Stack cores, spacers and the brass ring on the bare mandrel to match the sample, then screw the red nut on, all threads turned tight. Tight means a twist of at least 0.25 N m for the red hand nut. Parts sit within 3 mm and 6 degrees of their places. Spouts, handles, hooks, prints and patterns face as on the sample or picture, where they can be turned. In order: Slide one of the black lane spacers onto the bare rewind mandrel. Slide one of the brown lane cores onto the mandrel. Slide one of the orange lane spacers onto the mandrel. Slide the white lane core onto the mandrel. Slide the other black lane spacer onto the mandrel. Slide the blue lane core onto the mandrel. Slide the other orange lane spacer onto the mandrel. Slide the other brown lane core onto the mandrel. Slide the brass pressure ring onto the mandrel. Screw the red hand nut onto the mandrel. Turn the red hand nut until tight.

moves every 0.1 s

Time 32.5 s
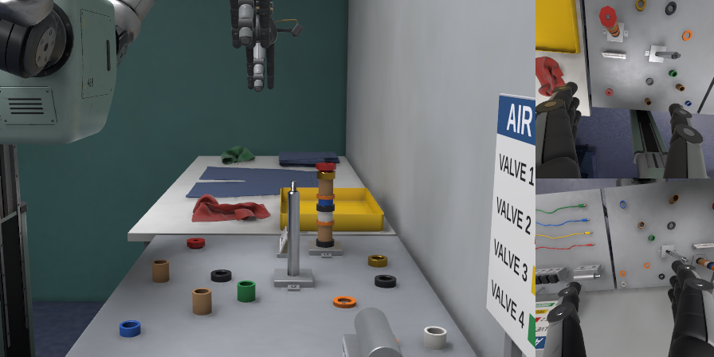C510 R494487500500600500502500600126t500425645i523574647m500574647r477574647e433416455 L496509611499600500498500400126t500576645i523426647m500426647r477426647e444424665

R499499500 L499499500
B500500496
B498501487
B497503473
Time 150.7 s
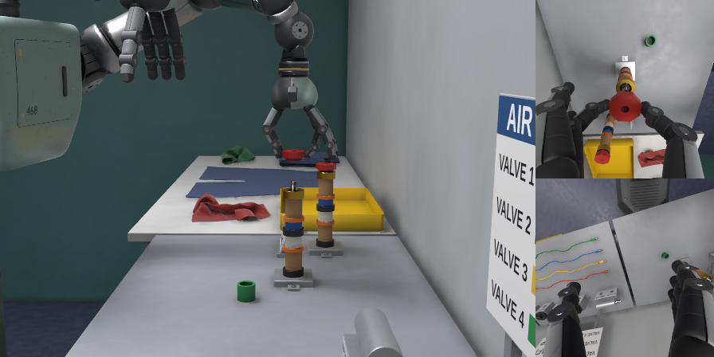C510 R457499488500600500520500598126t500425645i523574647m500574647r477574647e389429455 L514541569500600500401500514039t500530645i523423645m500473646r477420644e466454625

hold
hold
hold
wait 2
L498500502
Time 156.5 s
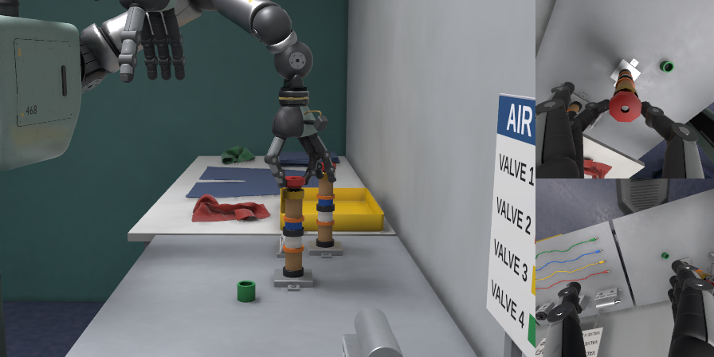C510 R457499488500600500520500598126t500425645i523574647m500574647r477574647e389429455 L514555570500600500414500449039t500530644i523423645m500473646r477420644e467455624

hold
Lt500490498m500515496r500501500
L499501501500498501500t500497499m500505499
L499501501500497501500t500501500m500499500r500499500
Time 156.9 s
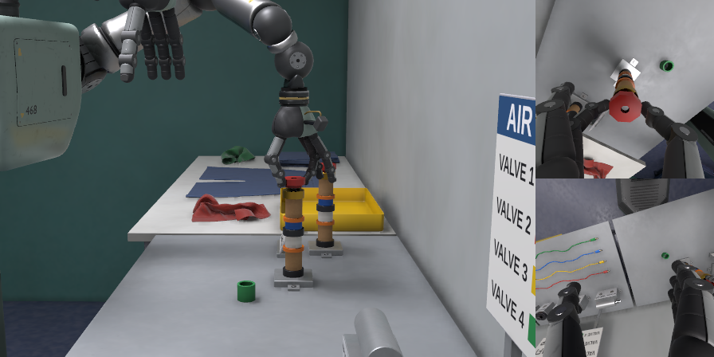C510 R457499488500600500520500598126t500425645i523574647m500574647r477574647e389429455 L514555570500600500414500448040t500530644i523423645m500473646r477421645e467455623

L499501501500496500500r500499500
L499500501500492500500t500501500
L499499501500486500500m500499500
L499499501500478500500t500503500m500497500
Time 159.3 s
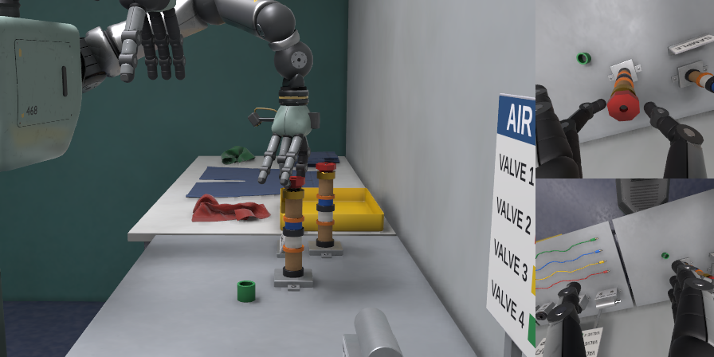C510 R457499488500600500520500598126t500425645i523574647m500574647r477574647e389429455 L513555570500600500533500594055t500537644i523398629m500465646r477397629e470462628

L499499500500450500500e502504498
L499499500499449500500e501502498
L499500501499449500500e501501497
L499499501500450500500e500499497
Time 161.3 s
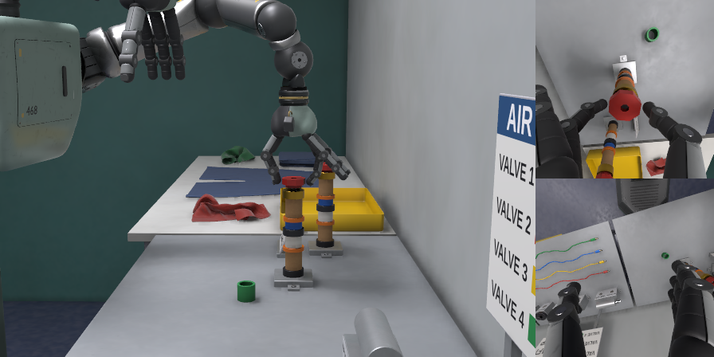C510 R457499488500600500520500598126t500425645i523574647m500574647r477574647e389429455 L513555570500600501403500522049t500535645i523398629m500468646r477397629e471464628

Lt500495500m500505500
L499499501500502500500t500496500m500505500
Lt500496500m500505500
L499499501499503500500t500496500m500499500
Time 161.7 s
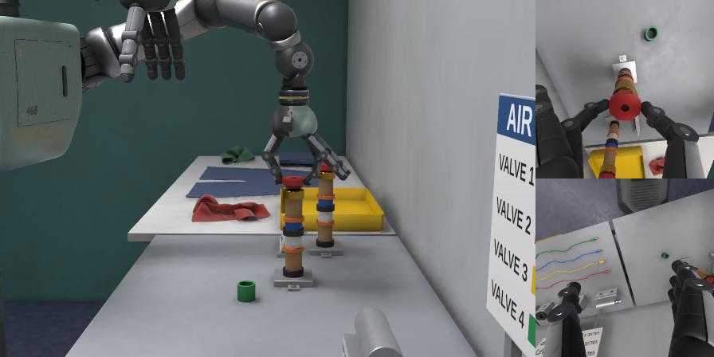C510 R457499488500600500520500598126t500425645i523574647m500574647r477574647e389429455 L513555570500600500403500525042t500531645i523398629m500471647r477397629e471464628

L499499501499506500500t500499500m500503499
L499499501500514500500t500494499i500502502m500511497r500502502
L499500500501524499500t500489498i500505504m500519495r500506505
L499500500500537499500t500488497i500507506m500521494r500506505e497492494
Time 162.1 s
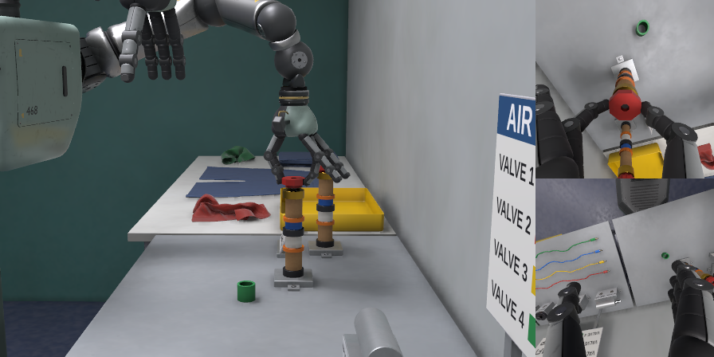C510 R457499488500600500520500598126t500425645i523574647m500574647r477574647e389429455 L514555570500600500414500551039t500530645i523401632m500473646r477401632e470463628

L499499500500546500500t500487496i500506505r500506505
L498499500500550500500i500506505r500506505
L498500500500552500500t500487497i500507505m500520494r500506505
L498499501500551500500i500506504r500507505
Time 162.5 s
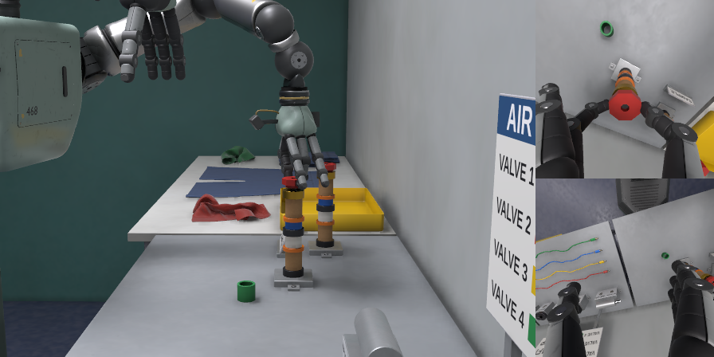C510 R457499488500600500520500598126t500425645i523574647m500574647r477574647e389429455 L514555570500600500472500596039t500530644i523408638m500473646r477407638e468459626

L498499501501551500500
L498499501501551499500i500504502e499497496
L498499501500551500500i500505503r500502501e501502499
L499500502500551500500e502504500
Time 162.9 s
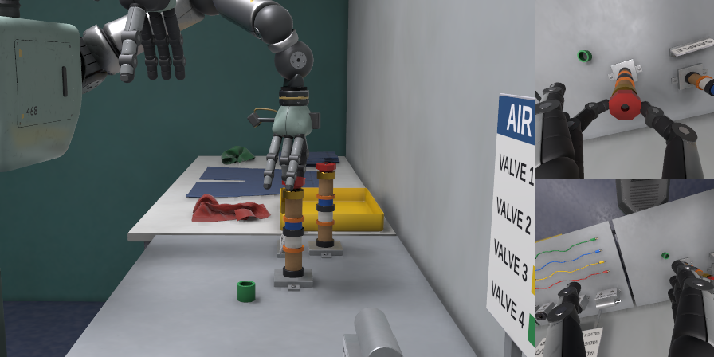C510 R457499488500600500520500598126t500425645i523574647m500574647r477574647e389429455 L514555570500600500538500593039t500530645i523413641m500473646r477411640e468457625

L499500502500552500500i500505503r500503501
L499499502501551500500r500504502e501501498
L499499502501551499500r500505503
L499500502500551499500r500506503e502503499
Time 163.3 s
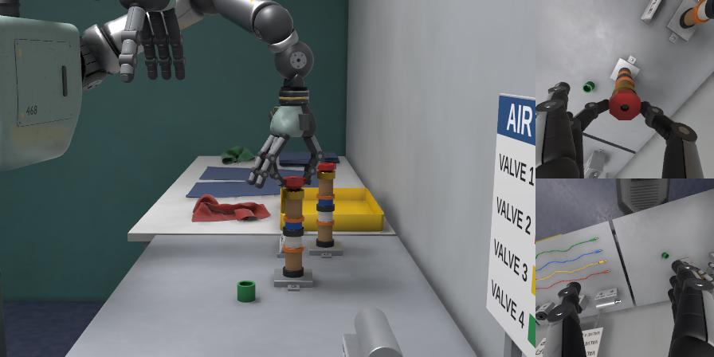C510 R457499488500600500520500598126t500425645i523574647m500574647r477574647e389429455 L513555570500600500592500539039t500529645i523417643m500473646r477416642e467457625

L499499502500551500500
L499499502501551500500e502503498
L500500502501551499500r500502501
L500500502500551499500e501502498
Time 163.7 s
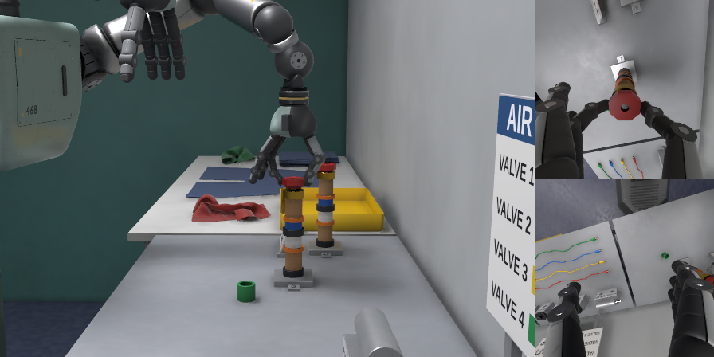C510 R457499488500600500520500598126t500425645i523574647m500574647r477574647e389429455 L513555570499600500589501455039t500529645i523418644m500473646r477421645e468457625

L500499502500551499500e501502499
L500499502500551500500e502503498
L500500502500552500500
L500499501500551499500e500501498
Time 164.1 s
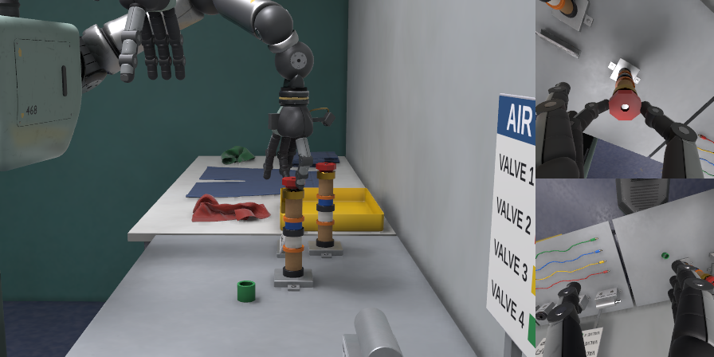C510 R457499488500600500520500598126t500425645i523574647m500574647r477574647e389429455 L513555570499600500532500405039t500530645i523418644m500473646r477421645e468457625

L500499501500551499500e502504499
L501500501500551499500e501502498
L501499501500552499500e501501498
L500499501500552500500
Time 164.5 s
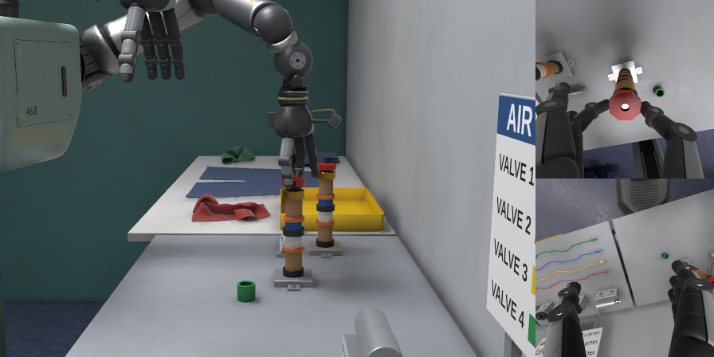C510 R457499488500600500520500598126t500425645i523574647m500574647r477574647e389429455 L513555570500600500467500406039t500530645i523418644m500473646r477421645e468457625

L500500500500550500500
L500500500500541499500
L500499500500530499500
L500499500500517500500
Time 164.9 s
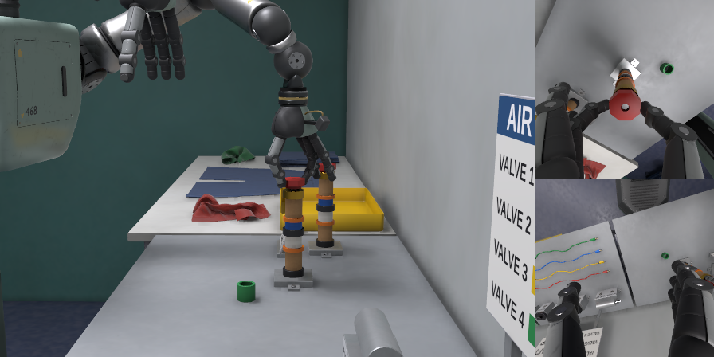C510 R457499488500600500520500598126t500425645i523574647m500574647r477574647e389429455 L513555570500600500417500445039t500530645i523418644m500473646r477421645e466454623

hold
hold
Lt500490497m500515496r500501500
L500499500500498499500t500497499m500505499r500501500
L500499500500497499500t500501500m500499500r500499500
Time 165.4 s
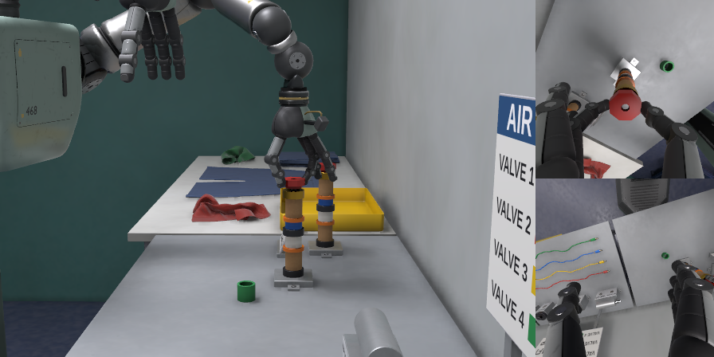C510 R457499488500600500520500598126t500425645i523574647m500574647r477574647e389429455 L513555570500600500416500446040t500530645i523418644m500473646r477422645e466454623

L499499500500495500500r500499500
L499500500500492500500m500499500
L499500500500487500500t500501500m500499500
L499499501500478500500t500503500m500497500
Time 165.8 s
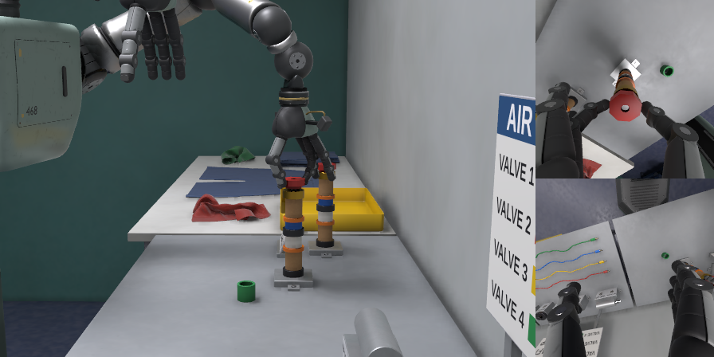C510 R457499488500600500520500598126t500425645i523574647m500574647r477574647e389429455 L513555570500600501423500436043t500532645i523418644m500471646r477421645e466455623

L499499501499469500500t500506500i500493496m500493500r500492496
L499499501499460500500t500507500i500488493m500494500r500487492
L499499501500453500500t500504500i500488492m500496500r500487492
L498499500500450500500t500501500i500491493m500499500r500488492
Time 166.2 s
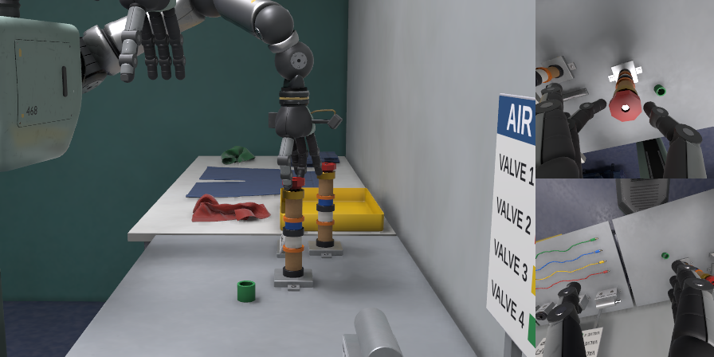C510 R457499488500600500520500598126t500425645i523574647m500574647r477574647e389429455 L514555570500600500471500404054t500537645i523408638m500465646r477411639e468459626

L499499500500449500500i500492494r500488491
L499500501499450500500i500492493r500491493
L498500501499450500500i500494495r500494495e502504501
L498499501500450500500
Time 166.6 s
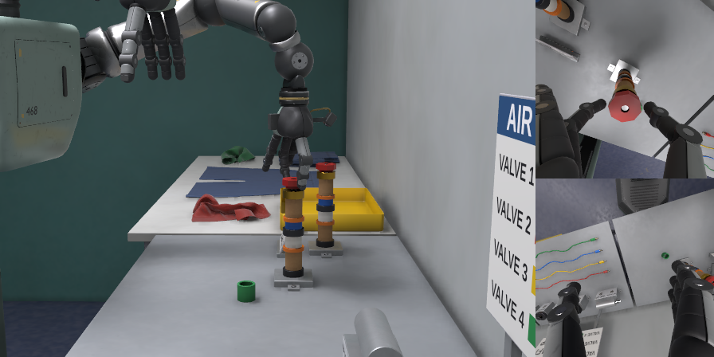C510 R457499488500600500520500598126t500425645i523574647m500574647r477574647e389429455 L513555570500600500545500411054t500537645i523400632m500465646r477399631e470462628

L499498500500449500500i500496496e500499496
L499499500500449500500
L499499500500449500500e500500497
L499500501499449500500
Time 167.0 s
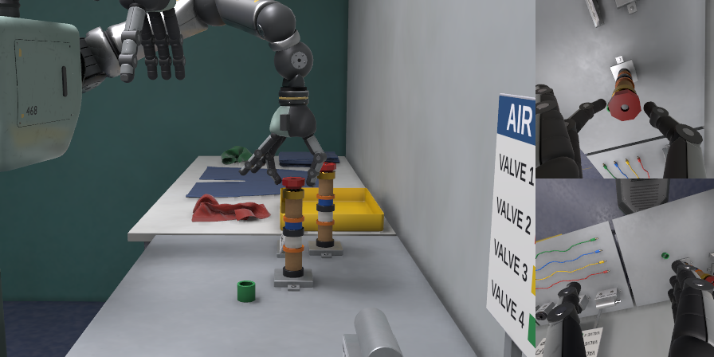C510 R457499488500600500520500598126t500425645i523574647m500574647r477574647e389429455 L513555570500600500595500468054t500537645i523400632m500465646r477398629e470462627

L499499501499449500500e501501499
L499499501500449500500e500499498
L499499501500450500500e500499497
L498500501499449500500e500500499
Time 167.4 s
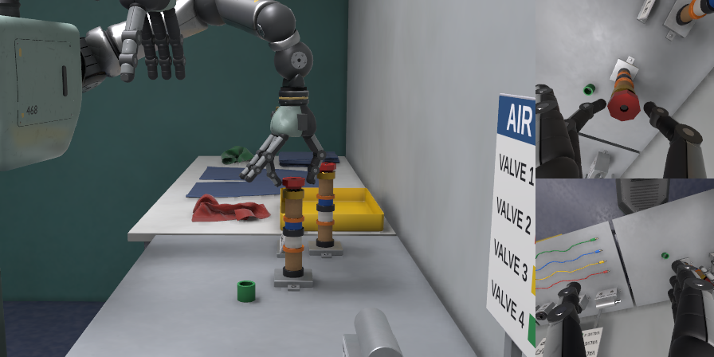C510 R457499488500600500520500598126t500425645i523574647m500574647r477574647e389429455 L513555570500600500590500543054t500537645i523400632m500465646r477398629e470462628

L499499501499449500500e500500498
L499499500499449500500e501501497
L499499500500449500500
L499499500500449501500e501502497
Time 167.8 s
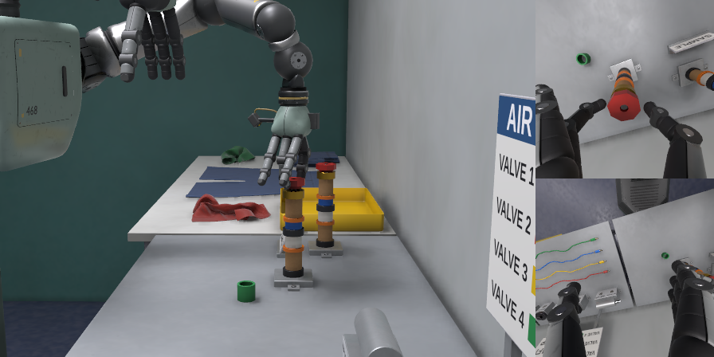C510 R457499488500600500520500598126t500425645i523574647m500574647r477574647e389429455 L513555570500600500535500594054t500537645i523400632m500465646r477398629e470463628

L499500501499449501500e500499498
L499499501499449500500e500498498
L498499501500450500500
L498499501500450500500e500501499
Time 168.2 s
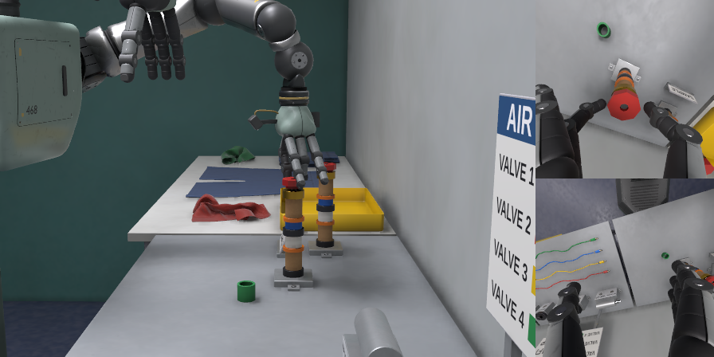C510 R457499488500600500520500598126t500425645i523574647m500574647r477574647e389429455 L513555570500600500460500592054t500537645i523400632m500465646r477398629e470463628

L499500501500449500500
L499499500500449500500e500499497
L499500501499451500500e500499498
L499499501500460500500
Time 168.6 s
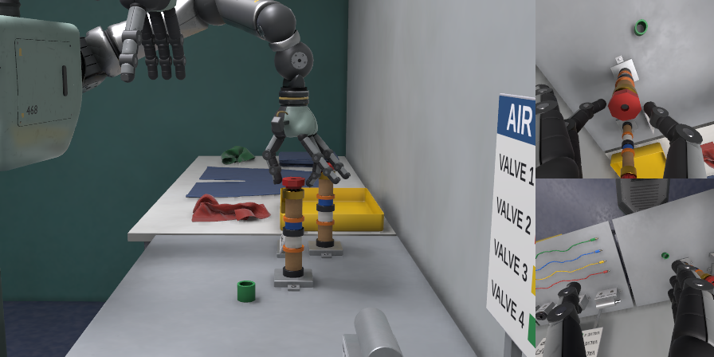C510 R457499488500600500520500598126t500425645i523574647m500574647r477574647e389429455 L513555570500600500408500539054t500537645i523400632m500465646r477398629e470462628

L499499501500470500500
L499499500500483500500
hold
hold
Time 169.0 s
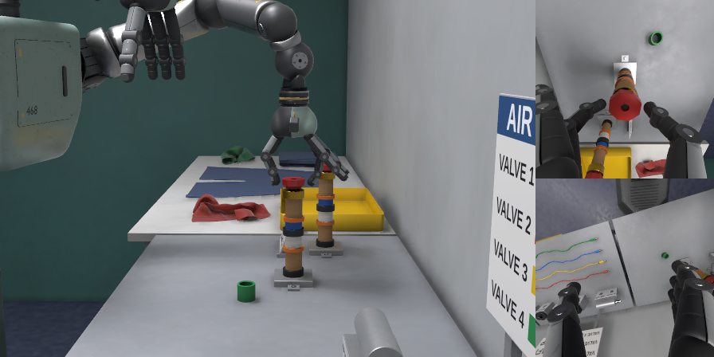C510 R457499488500600500520500598126t500425645i523574647m500574647r477574647e389429455 L513555570500600500401500511054t500537645i523400632m500465646r477398629e471464628

hold
hold
L499499501500501499500t500497500i500497497m500503500
L499500501500502499500t500495500m500505500
L499500500t500495500
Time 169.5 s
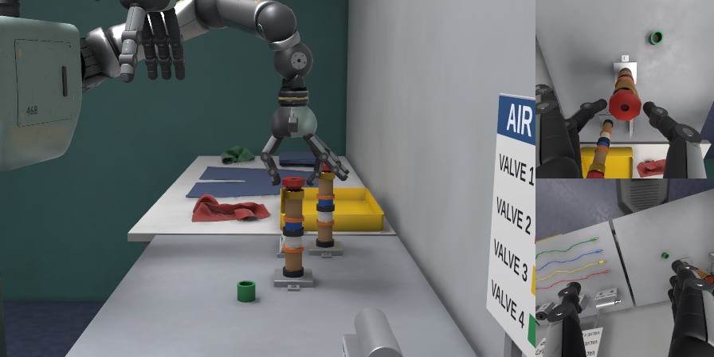C510 R457499488500600500520500598126t500425645i523574647m500574647r477574647e389429455 L513555570500600500401500513051t500535645i523401632m500467646r477398629e471464628

L499500500500501500500t500495500i500497497m500505500
L499499500500502500500t500495500m500505500
L499499501500502500500t500495500m500505500
L499499501500503500500t500498500m500499500
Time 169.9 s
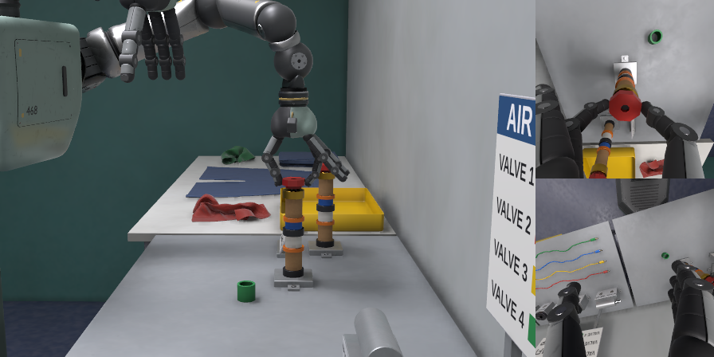C510 R457499488500600500520500598126t500425645i523574647m500574647r477574647e389429455 L513555570500600500401500515042t500531645i523401633m500472647r477398629e471464628

L499499501500506500500t500495499i500497497m500507498
L499499501500514500500t500491498i500500499m500515496r500504503
L499499501500524500500t500487496i500503503m500521494r500507506
L499499500500537500500i500505504e497492495
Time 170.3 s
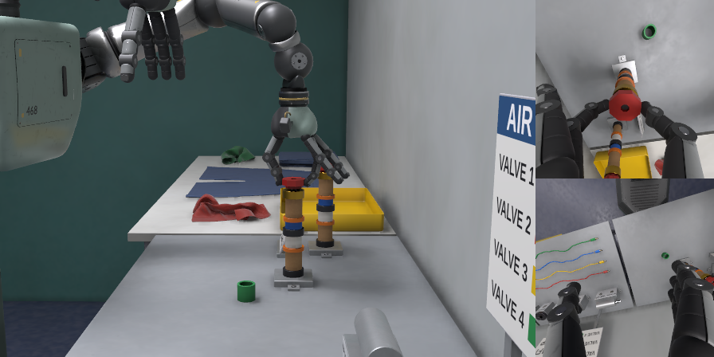C510 R457499488500600500520500598126t500425645i523574647m500574647r477574647e389429455 L514555570500600500407500536039t500530645i523404635m500473646r477401632e470463628

L499499500500547500500t500486496i500505504m500520494r500506505
L499499501500552500500i500505503r500506505e495488493
L499499501500553500500i500504503r500506505
L499499501500552500500
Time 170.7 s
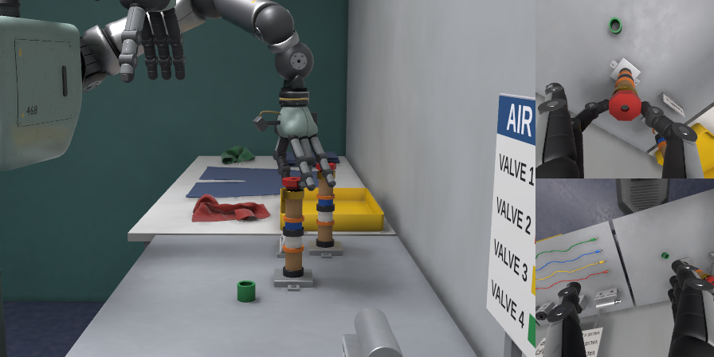C510 R457499488500600500520500598126t500425645i523574647m500574647r477574647e389429455 L514555570500600500455500589039t500530645i523411640m500473646r477408638e468458626

L499499501500552499500e499498497
L499499501500552499500e501502498
L499499501501552500500e501501497
L499499501501552500500e502503498
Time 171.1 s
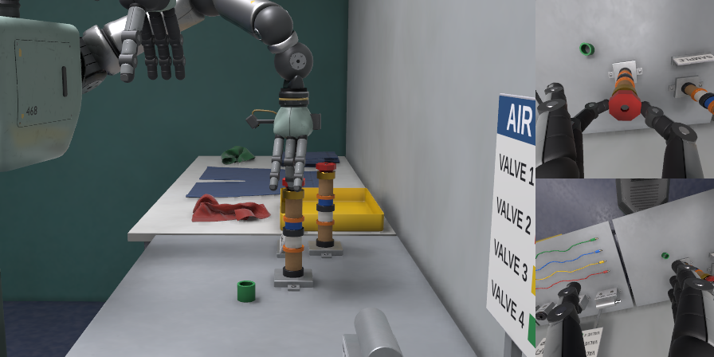C510 R457499488500600500520500598126t500425645i523574647m500574647r477574647e389429455 L513555570500600500532500595039t500529645i523411640m500473646r477412641e468457625

L499499501501552500500
L499499501500552500500e500501498
L499499501500553499500e501501499
L499499502500552499500e501502499
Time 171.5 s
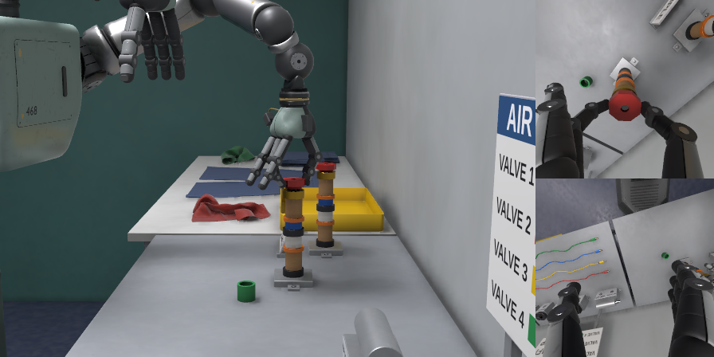C510 R457499488500600500520500598126t500425645i523574647m500574647r477574647e389429455 L513555570500600499590501544039t500529645i523411640m500473646r477412641e468457625

L499499502501552499500
L499499501501552500500e501501497
L500499501501553500500e503505499
L500499501500552499500
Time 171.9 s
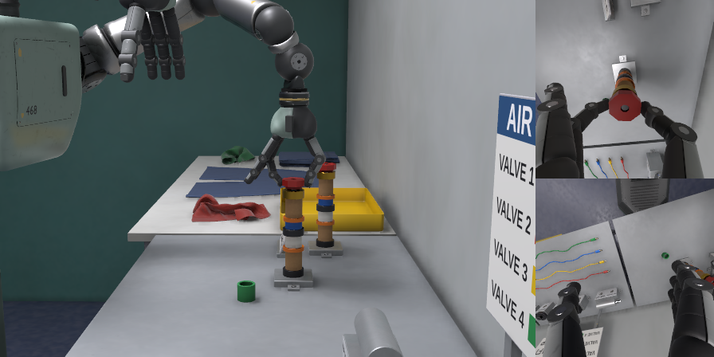C510 R457499488500600500520500598126t500425645i523574647m500574647r477574647e389429455 L513555570499600500597501477039t500529645i523411640m500473646r477412641e468458625

L500499501500553499500e500500498
L500499501500553499500
L500499501500552500500e501502499
L500499501500552499500
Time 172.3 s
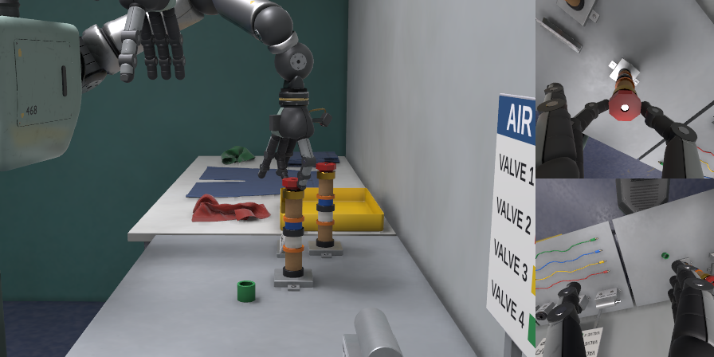C510 R457499488500600500520500598126t500425645i523574647m500574647r477574647e389429455 L513555570499600500544501410039t500529645i523411640m500473646r477412641e468457625

L500499501500552499500e501502499
L500499501500552499500e501502499
L500499501500553500500e501502499
L500499501500552500500
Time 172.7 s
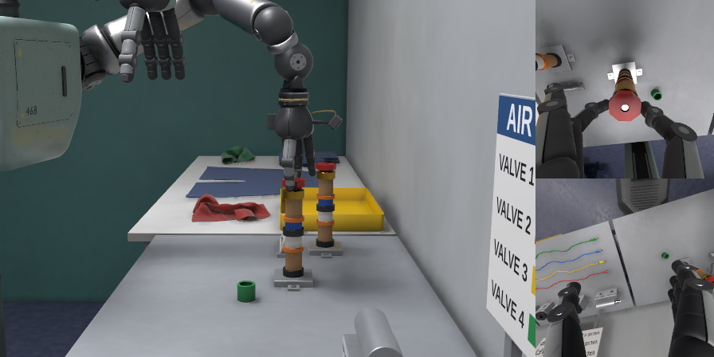C510 R457499488500600500520500598126t500425645i523574647m500574647r477574647e389429455 L513556570500600500467500406039t500529645i523411640m500473646r477412641e468457625

L500499501500550500500
L500499501500541499500
L499499500500530499500
L499499500500517500500
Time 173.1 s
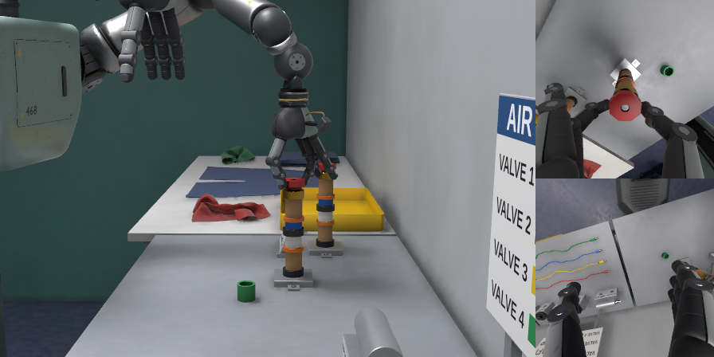C510 R457499488500600500520500598126t500425645i523574647m500574647r477574647e389429455 L513556570500600501418501442039t500530645i523411640m500473646r477412641e466454623

hold
hold
hold
L499499500500499500500t500493499m500510498r500499500
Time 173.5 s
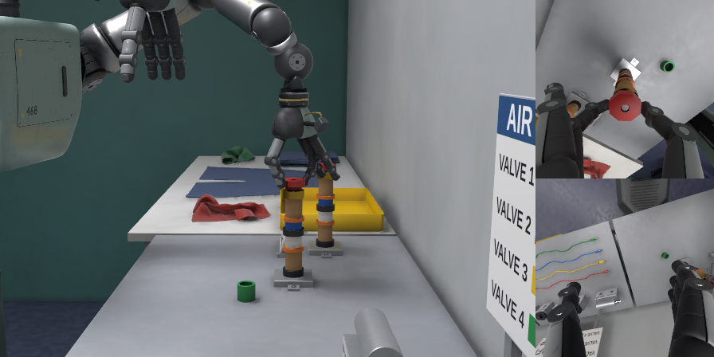C510 R457499488500600500520500598126t500425645i523574647m500574647r477574647e389429455 L513556570500600501416500446039t500530645i523411640m500473646r477412641e466454623

L499499500500498500500t500501500m500501500
L499499500499497500500m500499500
L499499501499496500500
L499499501500493500500t500501500m500499500r500502501
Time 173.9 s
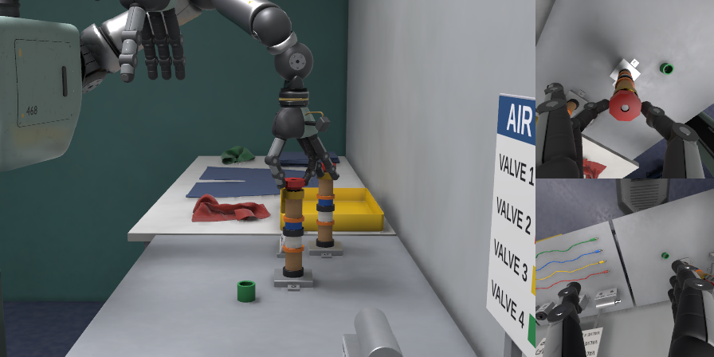C510 R457499488500600500520500598126t500425645i523574647m500574647r477574647e389429455 L513555570500600500419500442043t500531645i523411640m500471647r477412640e466454623

L499499501500487500500
L499500501500478500500t500505500i500499499m500495500r500501501
L499500501500470500500t500507500i500493495m500494500r500492495
L499499501500461500500i500494496m500495500r500488492
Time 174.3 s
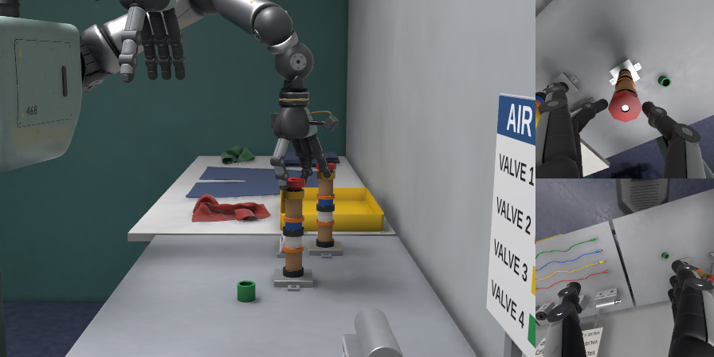C510 R457499488500600500520500598126t500425645i523574647m500574647r477574647e389429455 L514555570500600500446500416052t500536645i523409639m500467647r477409639e467456624

L499499501500453500500t500502500i500489491r500489492
L498499501500450500500r500492494
L499499501499449500500i500493494r500494494
L499499500499449500500i500495496r500496496
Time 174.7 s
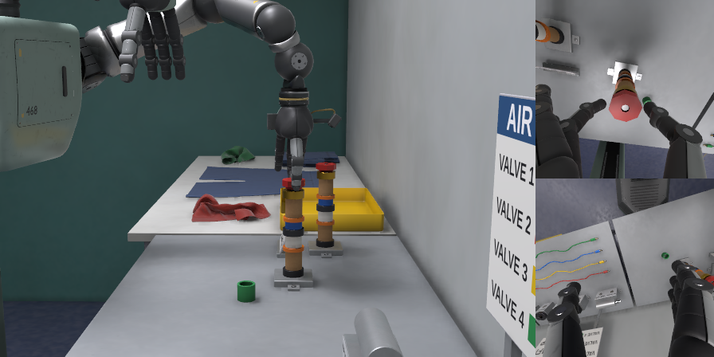C510 R457499488500600500520500598126t500425645i523574647m500574647r477574647e389429455 L514555570500600500518500402054t500537645i523400631m500465647r477401633e470461627

L499499501500449500500r500496496e503506499
L499499501500449500500r500496496e501501497
L498499500500450500500e501502498
L498499500499450500500e501501498
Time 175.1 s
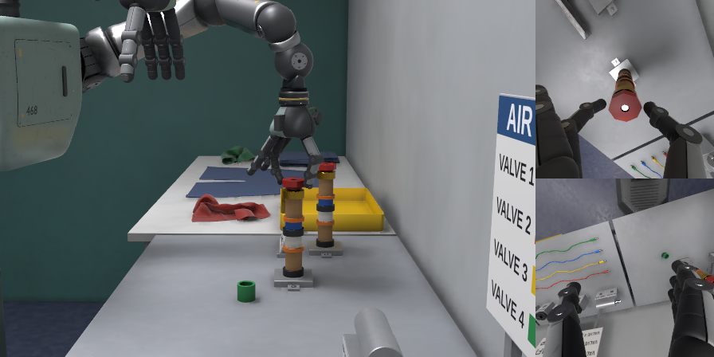C510 R457499488500600500520500598126t500425645i523574647m500574647r477574647e389429455 L513555570500600500581500441054t500537645i523397629m500465647r477402633e470463628

L499499501499449500500e501501498
L499499501500449500500r500496496e500500497
L499500500500449500500
L499499500500450500500e501501498
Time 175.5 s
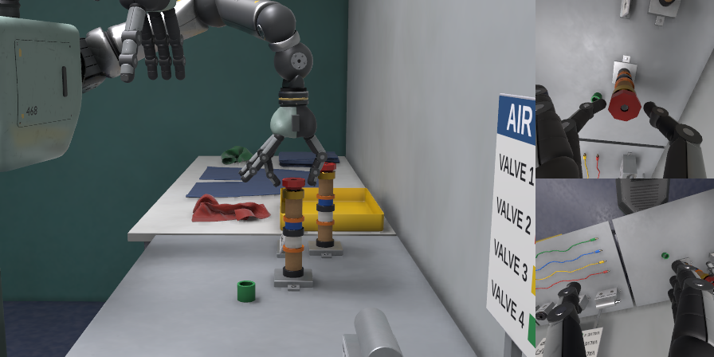C510 R457499488500600500520500598126t500425645i523574647m500574647r477574647e389429455 L513555570500600500599500514054t500537645i523397629m500465647r477402633e470463628

L499500501499450500500e500499499
L499499501499450500500r500496496e499498498
L498500501500449501500
L499498500500450500500e501501497
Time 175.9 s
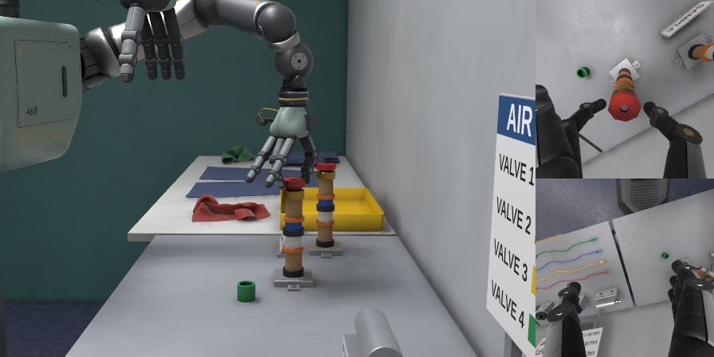C510 R457499488500600500520500598126t500425645i523574647m500574647r477574647e389429455 L513555570500600500562500579054t500537645i523397629m500465647r477402633e470463628

L499499501500450500500r500493494e500499498
L499499501499449500500e500499498
L499500501499449500500r500496496e501501499
L499499501500450500500e500500498
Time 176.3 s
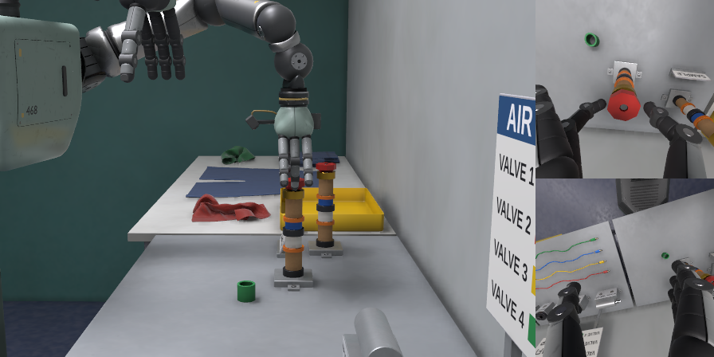C510 R457499488500600500520500598126t500425645i523574647m500574647r477574647e389429455 L513555570500600500490500599054t500537645i523397629m500465647r477398630e470463628

L499499500500450500500e501502497
L499499500499450500500r500497497e501503499
L499499500499449500500r500496496e500500499
L498499501500449500500r500496496
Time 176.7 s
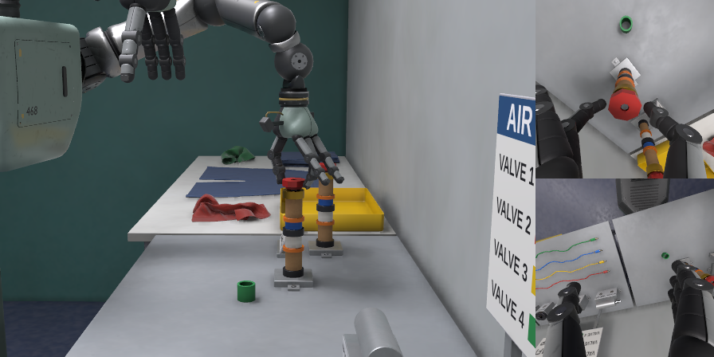C510 R457499488500600500520500598126t500425645i523574647m500574647r477574647e389429455 L513555570500600500424500564054t500537645i523397629m500465647r477401632e470463628

L498499501500452500500e501501497
L499500501500460500500
L499499500499470500500e501501498
L499500501499484500500r500496496
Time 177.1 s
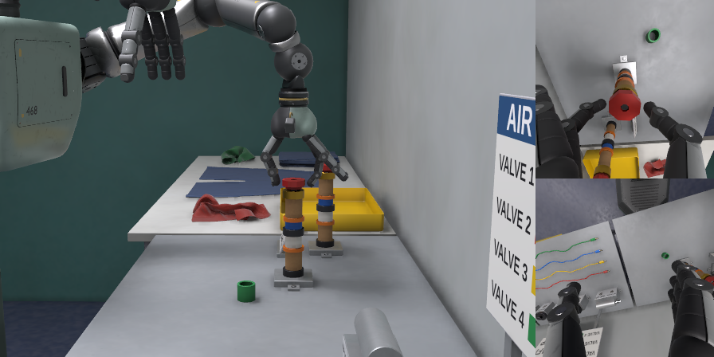C510 R457499488500600500520500598126t500425645i523574647m500574647r477574647e389429455 L513555570500600500401500516054t500537645i523397629m500465647r477401633e470463628

L499499501500495500500
hold
Lr500496496
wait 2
Lt500497500m500503500
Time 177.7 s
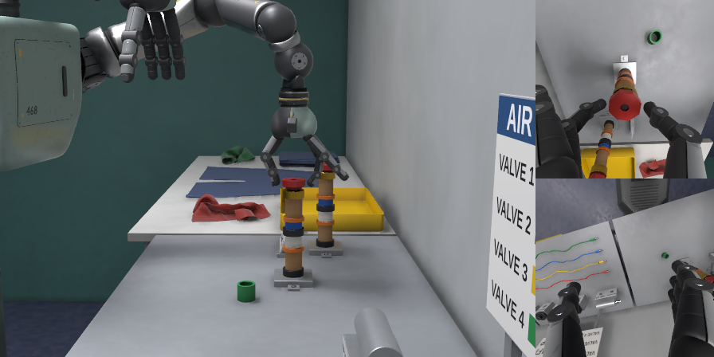C510 R457499488500600500520500598126t500425645i523574647m500574647r477574647e389429455 L513555570500600500401500515054t500537645i523397629m500465647r477402633e470463628

L499500500500501500500t500495500m500505500
L499500500500502500500t500495500
L499500500500502500500t500495500m500505500
L499500501500502499500t500495500m500505500
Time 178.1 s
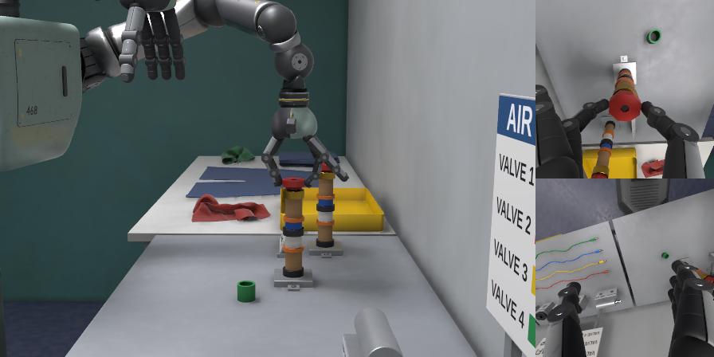C510 R457499488500600500520500598126t500425645i523574647m500574647r477574647e389429455 L513556570500600500401500517044t500532645i523397629m500471647r477402633e470463627

L499499501500502499500t500495500m500505500
L499499501500503500500t500499500m500501500
L499499501500506500500t500495499i500501501m500508498r500497497
L499499501500514500500t500490497i500504503m500515495r500499500
